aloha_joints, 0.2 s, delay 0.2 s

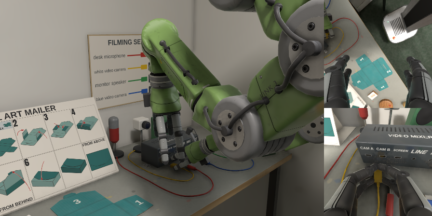R joints -7 -6 31 50 29 -26 69, 645 -86 27, 78 25 -58, 31 -95 0, 0, tips 19 -6 146, 18 6 146, -18 16 146, -18 -16 146. L joints -3 -54 87 87 117 160 91, 360 152 240, 4 -12 -99, -90 43 -9, 126, tips 18 74 147, 18 -74 147, -18 -74 147, -18 74 147. Torso joints 801. Base. Camera -224 557 507, 81 -54 -24, -55 -83 0
[-0.061, -0.934, 1.511, 1.513, 2.046, 2.786, 1.583, 1.00, 0.018, 0.074, 0.147, 0.018, -0.074, 0.147, -0.018, -0.074, 0.147, -0.018, 0.074, 0.147, -0.130, -0.097, 0.533, 0.875, 0.509, -0.453, 1.212, 0.00, 0.019, -0.006, 0.146, 0.018, 0.006, 0.146, -0.018, 0.016, 0.146, -0.018, -0.016, 0.146, 0.801, 0.000, 0.000, 0.000]

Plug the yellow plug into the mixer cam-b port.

[-0.061, -0.933, 1.511, 1.511, 2.045, 2.786, 1.583, 1.00, 0.018, 0.074, 0.147, 0.018, -0.074, 0.147, -0.018, -0.074, 0.147, -0.018, 0.074, 0.147, -0.130, -0.095, 0.530, 0.872, 0.512, -0.452, 1.210, 0.00, 0.018, -0.004, 0.145, 0.018, 0.004, 0.145, -0.018, 0.012, 0.145, -0.018, -0.012, 0.144, 0.801, 0.000, 0.000, 0.000]
